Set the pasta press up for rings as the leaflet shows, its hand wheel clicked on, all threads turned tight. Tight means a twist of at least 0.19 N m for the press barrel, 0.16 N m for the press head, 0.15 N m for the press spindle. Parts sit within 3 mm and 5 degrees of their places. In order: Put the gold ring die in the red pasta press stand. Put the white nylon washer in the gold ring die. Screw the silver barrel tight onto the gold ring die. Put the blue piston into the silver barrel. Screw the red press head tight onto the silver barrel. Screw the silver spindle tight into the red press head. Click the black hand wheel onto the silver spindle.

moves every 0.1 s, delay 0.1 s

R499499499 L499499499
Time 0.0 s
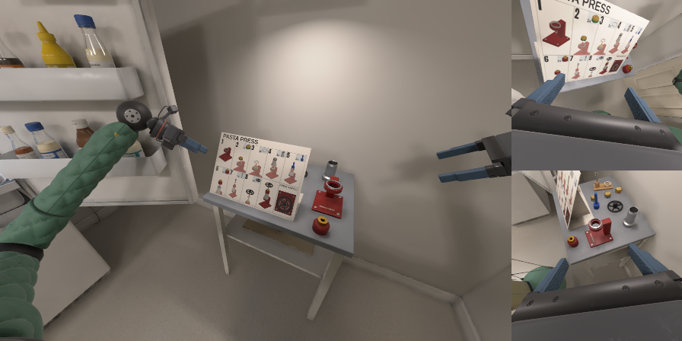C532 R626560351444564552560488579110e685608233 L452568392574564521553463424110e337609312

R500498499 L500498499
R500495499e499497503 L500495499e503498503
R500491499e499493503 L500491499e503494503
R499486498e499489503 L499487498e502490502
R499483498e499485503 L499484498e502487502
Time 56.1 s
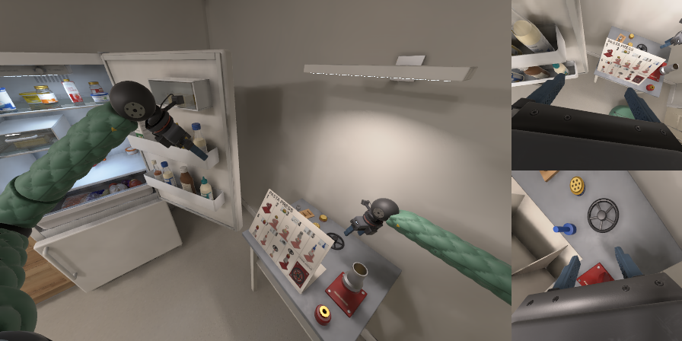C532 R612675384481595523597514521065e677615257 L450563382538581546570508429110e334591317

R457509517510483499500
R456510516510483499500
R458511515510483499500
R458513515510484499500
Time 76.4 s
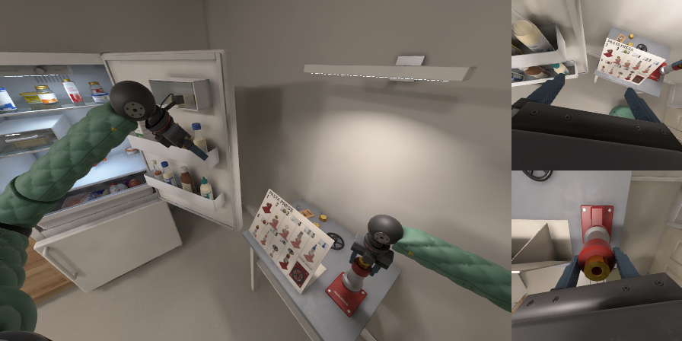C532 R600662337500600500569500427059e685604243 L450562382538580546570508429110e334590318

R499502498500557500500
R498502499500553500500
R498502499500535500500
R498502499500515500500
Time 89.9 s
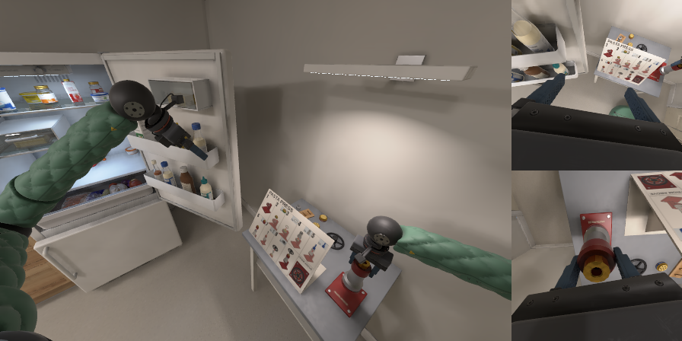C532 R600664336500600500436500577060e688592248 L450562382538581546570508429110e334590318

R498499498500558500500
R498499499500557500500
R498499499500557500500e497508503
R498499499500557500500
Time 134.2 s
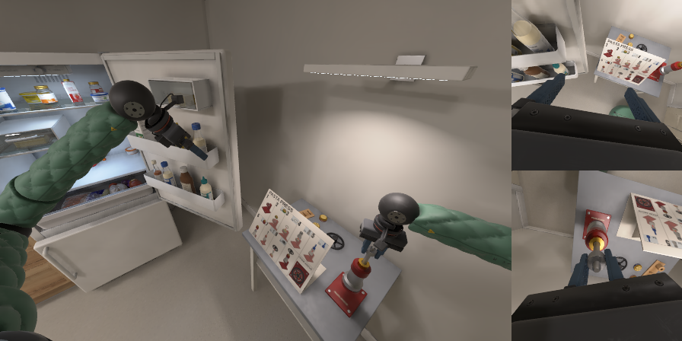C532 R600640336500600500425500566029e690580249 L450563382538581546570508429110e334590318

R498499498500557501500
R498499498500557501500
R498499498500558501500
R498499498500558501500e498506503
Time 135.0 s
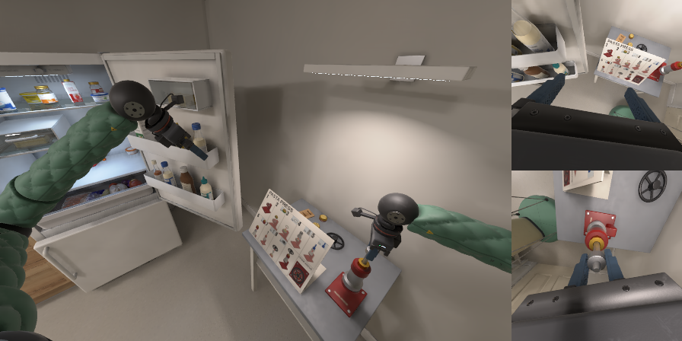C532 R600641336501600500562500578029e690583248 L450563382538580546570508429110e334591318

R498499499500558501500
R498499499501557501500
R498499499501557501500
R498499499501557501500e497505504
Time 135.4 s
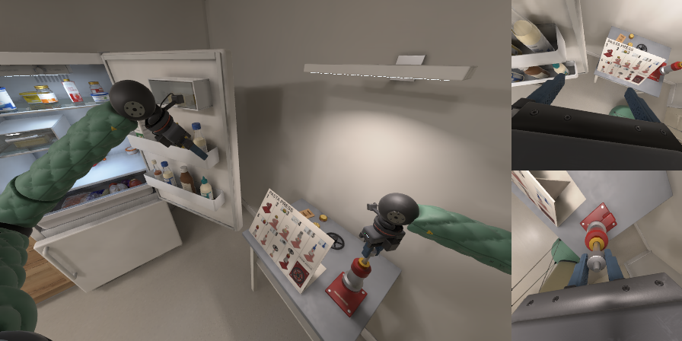C532 R600640336500600500600500507029e690585248 L450562382538581546570508429110e334591318

R498500499500557501500
R498500499500558501500
R498500499501557501500
R498500499500558501500
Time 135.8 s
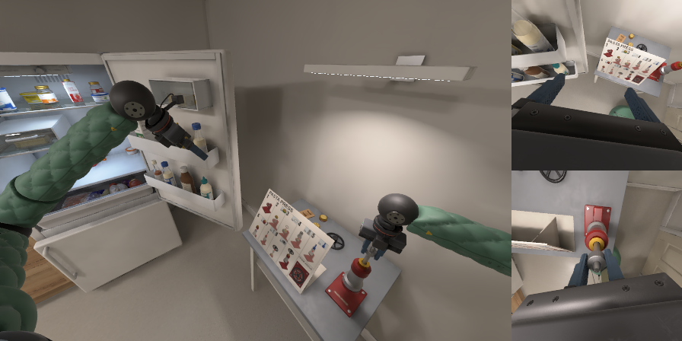C532 R600641336500600500574500433029e689587248 L450563382538580546570508429110e334591318

R498499499500558501500e497507504
R499499499501558501500
R499499499501557501500
R499499499500553500500
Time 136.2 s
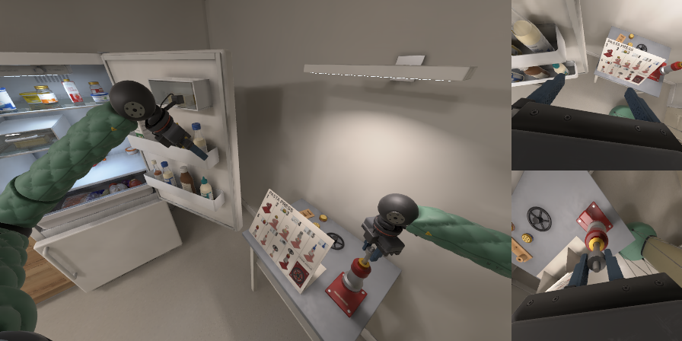C532 R600641336500600500501500400029e689589247 L450563382538581546570508429110e334591318

R499499499500534500500
hold
hold
hold
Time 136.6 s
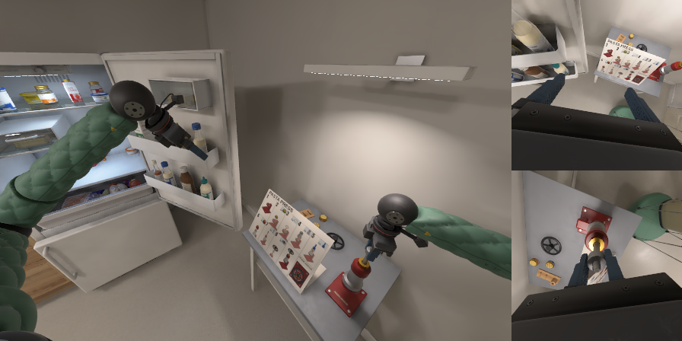C532 R600641336500600500461500408029e688591247 L450563382538580546570508429110e334591318

R499499498501500500513
hold
hold
hold
R500499499500488500500e499498506
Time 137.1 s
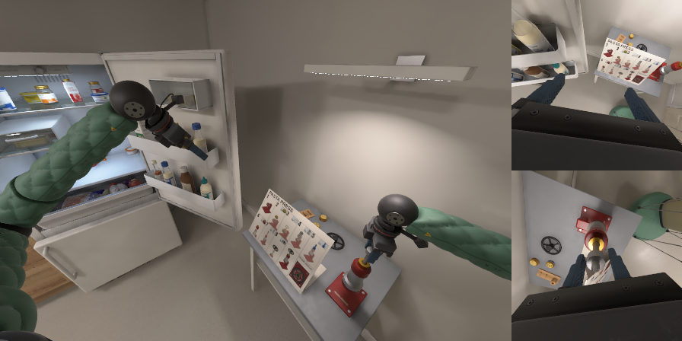C532 R599641336500600500461500408042e689591247 L450563382538580546570508429110e335591318

R500499499500466500500
R500499499500449500500
R500499499500444500500
R500498499500443500500
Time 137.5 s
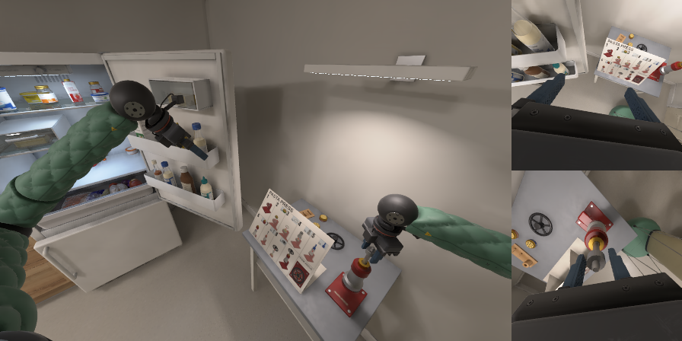C532 R599641336500600500512500401042e689590247 L450563382538580546570508429110e335591318

R500498499501444500500e500495505
R500499499501443500500
R500499499500444500500
R500499498500444500500
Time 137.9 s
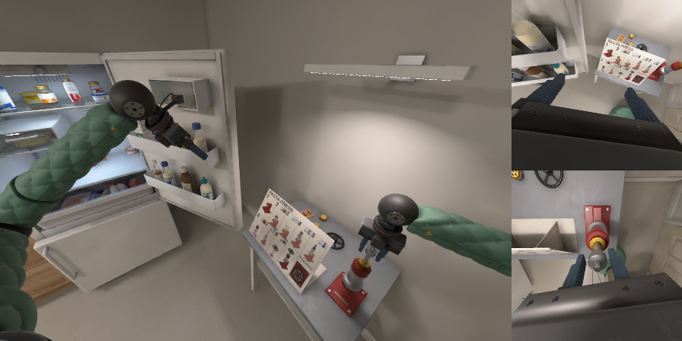C532 R599641336500600500587500450042e690587248 L450562382538580546570508429110e335591318

R500498499501445500500e500496504
R500498499501443500500
R500499499500444500500
R500499499500444500500
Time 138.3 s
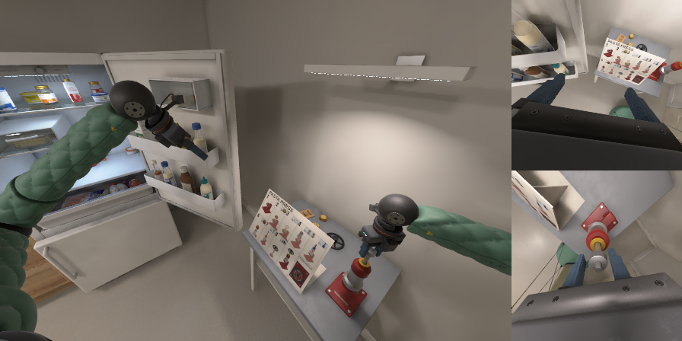C532 R599641336500600500598500518042e690585248 L450563382538580546570508429110e335591318

R500499499501443500500e499495506
R500499499501445500500
R500499498500443499500
R500498498500443499500
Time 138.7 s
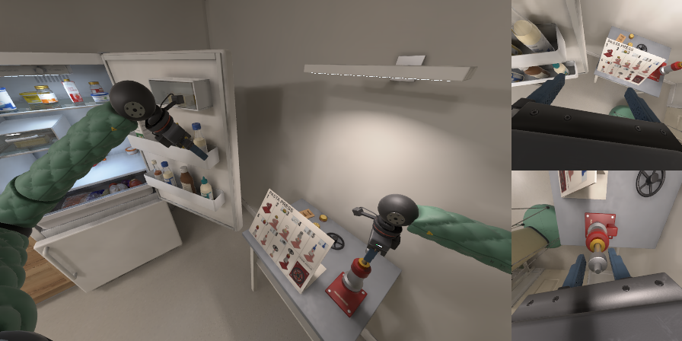C532 R599641336500600500545500589042e690583248 L450563382538580546570508429110e334591318

R500499499500444500500
R500499499500444500500
R500499499500444500500e500494506
R500498499500444500500
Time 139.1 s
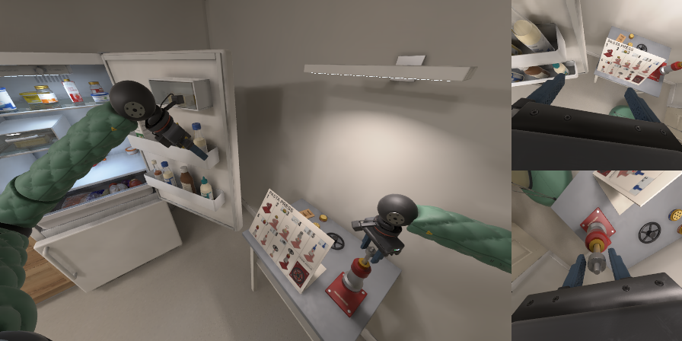C532 R599641336500600500476500597042e690582249 L450563382538580546570508429110e334591318

R501498499500443500500
R500499498500444500500
R500499499500444500500
R500499499500444500500
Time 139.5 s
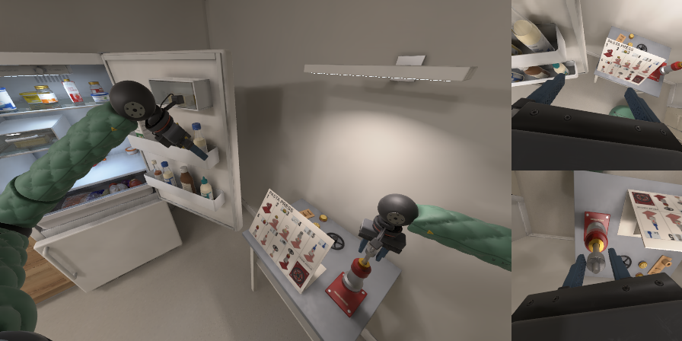C532 R599641336500600500413500550042e691580249 L450563382538580546570508429110e335591318

R500499499501443500500
R500499498501444500500e499496505
R500499498500443500500
R500498499500455500500
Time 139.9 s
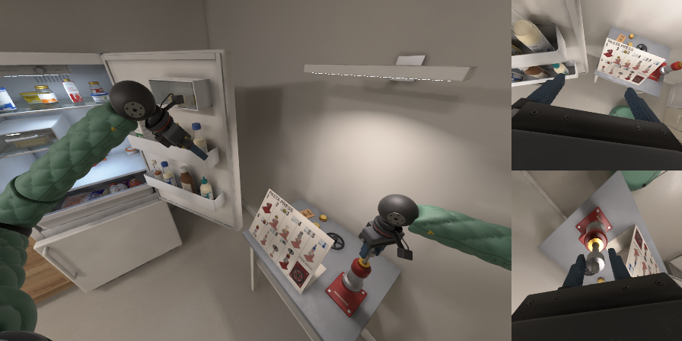C532 R599641336500600500404500471042e691578249 L450563382538580546570508429110e334591318

R500499499500477500500
hold
R500499499
hold
R500499499500500500460
R500499499500500500460
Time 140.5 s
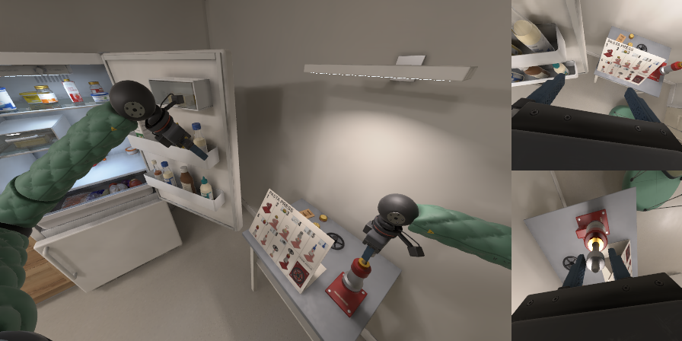C532 R599641336499600500418500443042e691578249 L450563382538580546570508429110e335591318

R500499499500500500460
R499499498500500500471
hold
hold
R499499498500512500500
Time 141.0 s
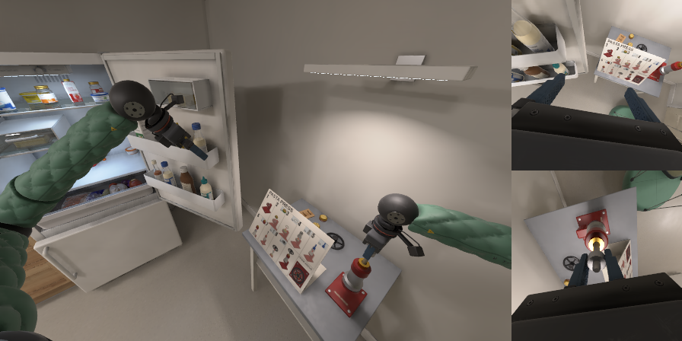C532 R600641336500600500418500443029e691578249 L450563382538581546570508429110e334591318

R499499498500534500500
R499499498500550500500
R499499498500556500500e498504505
R499499498500557500500
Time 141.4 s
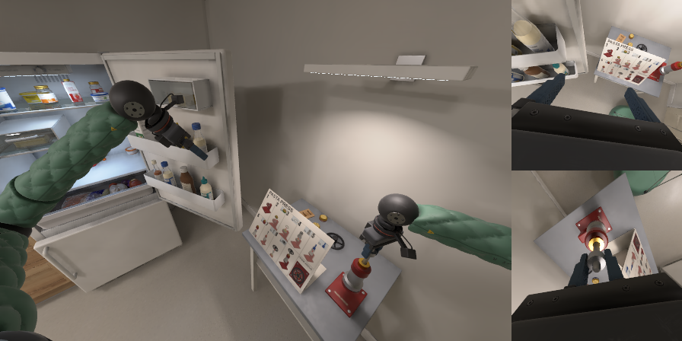C532 R600641336500600500402500480029e691579249 L450563382538581546570508429110e334590318

R498499498500557500500
R498499498500557500500
R498499498500558500500
R498499498500556501500e498504504
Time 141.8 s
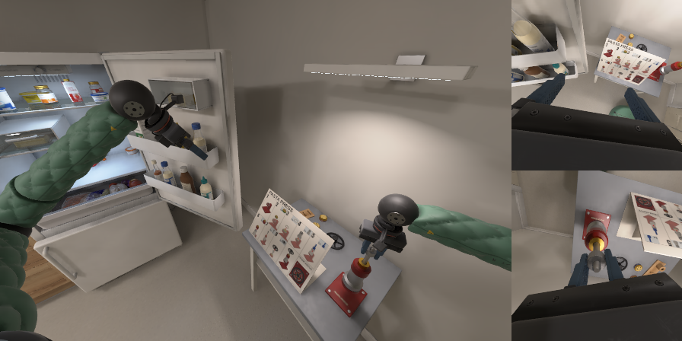C532 R600641336500600501425500566029e690581248 L450562382538581546570508429110e334590318

R498499498500558501500
R497499498499556501500
R497499498500556501500
R497499498500557501500
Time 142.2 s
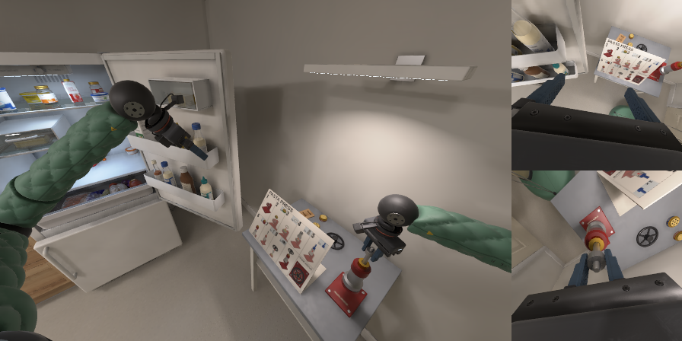C532 R600642336500600500497500600029e690582248 L450562382538581546570508429110e334591318

R497499499500557501500e498506504
R497499499500557501500
R497499499500558501500
R497499499500556501500
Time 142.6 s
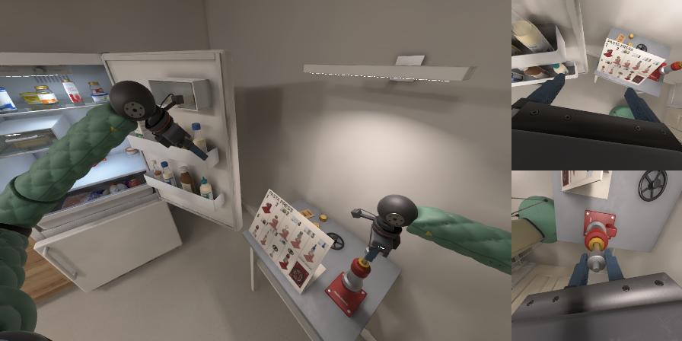C532 R600642336501600500563499577029e690584248 L450563382538581546570508429110e334591318

R497499499500557501500e498506504
R498499499501558501500
R498499500501557501500
R498499500501557501500
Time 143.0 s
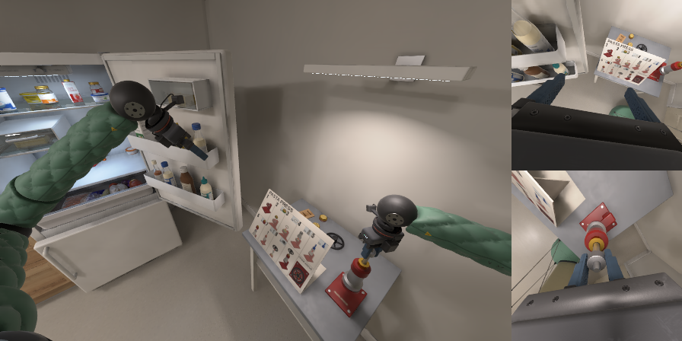C532 R600642336501600500600499498029e689586248 L450563382538581546570508429110e334591318

R498499500501558501500
R498499500501558501500e498506503
R498499500501556501500
R499499499501557501500
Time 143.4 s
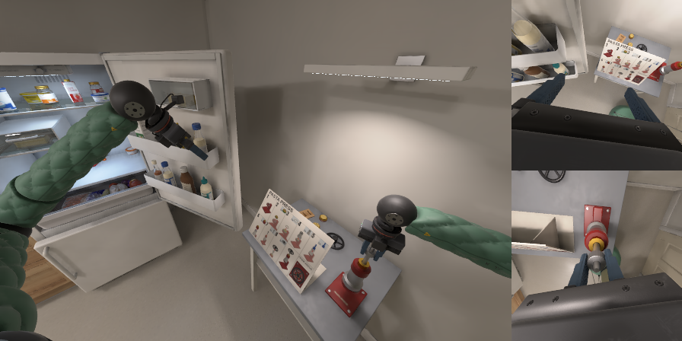C532 R600642336501600500574499433029e689588248 L450563382538580546570508429110e334591318

R499499499501558501500
R499499499501558501500e497506503
R499499499501557500500
R499499499501545500500
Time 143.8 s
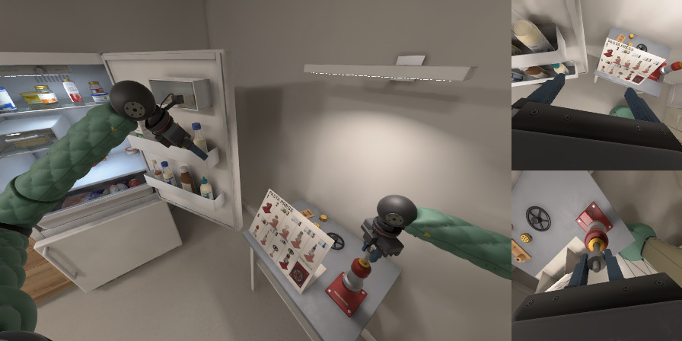C532 R600642336500600500501500400029e689590247 L450563382538581546570508429110e334591318

R499499499501522500500
hold
hold
R499499498501500500513
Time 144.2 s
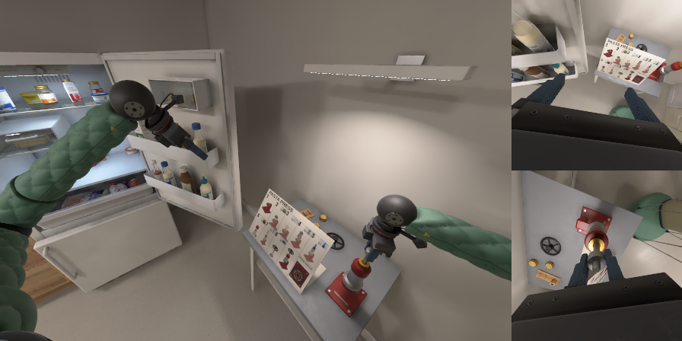C532 R599642336500600500461500408029e688591247 L450562382538580546570508429110e334590318

hold
hold
hold
R500498499500496500500
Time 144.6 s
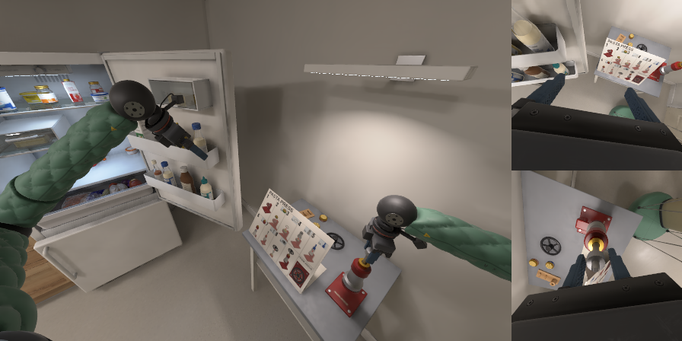C532 R599642336500600500461500408042e689591247 L450562382538580546570508429110e334591318

R501498499500477500500
R501499499500457500500
R500499499500447500500
R500499499501446500500e500495505
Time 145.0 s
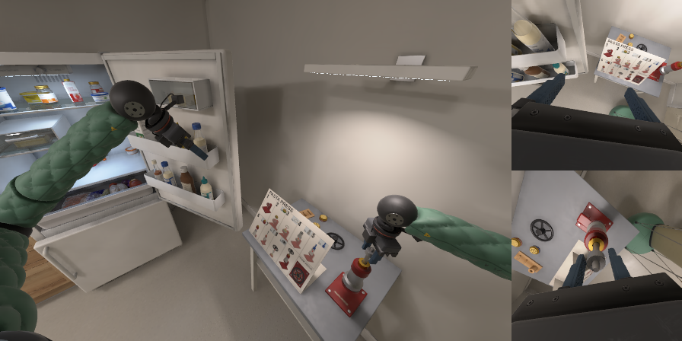C532 R599642336500600500502500400042e689591247 L450563382538580546570508429110e335591318

R500498499501445500500
R500498499500444500500
R499499499500445500500
R500499499500444500500e500494506
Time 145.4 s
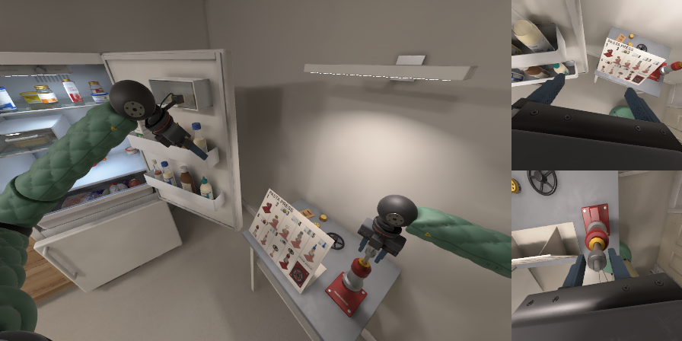C532 R599642336500600500572500431042e689588247 L450562382538580546570508429110e335591318

R500499499501444500500
R500498499501444500500
R500499498500445500500
R500499499500444500500
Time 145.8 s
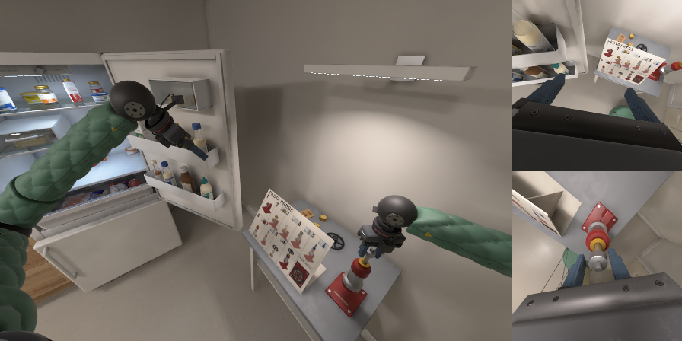C532 R599642336500600500599500513042e690585248 L450563382538580546570508429110e335591318

R500499499500444500500
R500499499501444500500
R500499499501444500500e500495505
R500499499500444500500
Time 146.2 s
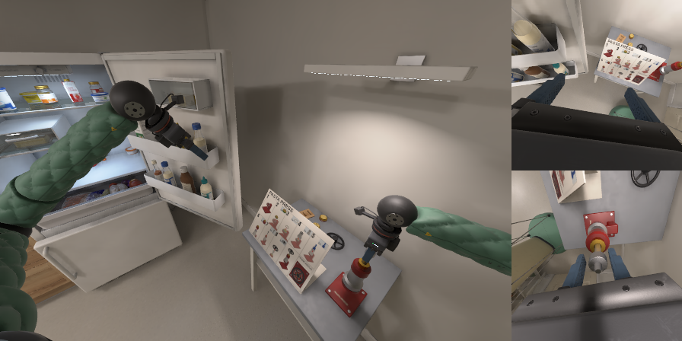C532 R599642336500600500566500575042e690585248 L450563382538580546570508429110e334591318

R500498499500445499500
R500498499500445500500
R500499498500445500500
R501499498500445500500e499497505
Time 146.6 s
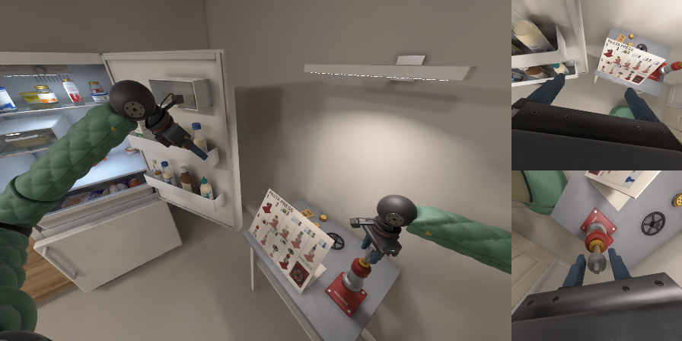C532 R599642336500600500492500600042e690582249 L450562382538580546570508429110e335591318

R500499499500445500500
R500498499501445500500
R500499499501445500500
R500499498500445500500e499496506
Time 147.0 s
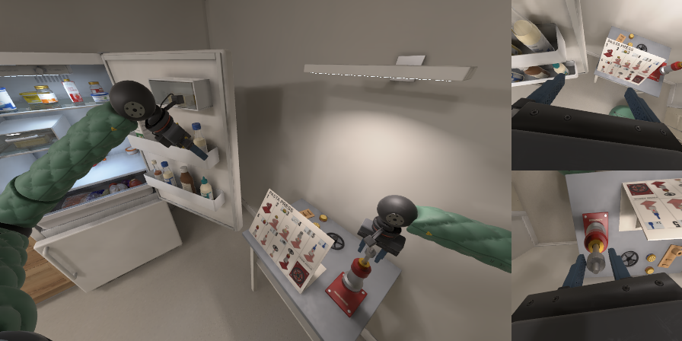C532 R599642336500600501423499563042e691581249 L450563382538580546570508429110e334591318

R500499498500445500500
R500498499500445500500
R500499499500444499500
R500499499500447499500
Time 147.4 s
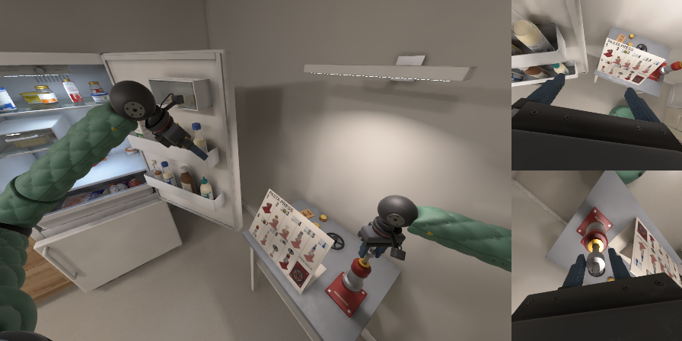C532 R599642336500600500401500489042e691579249 L450563382538580546570508429110e335591318

R500499499500467500500
hold
R500498499500498500500
Re499498506
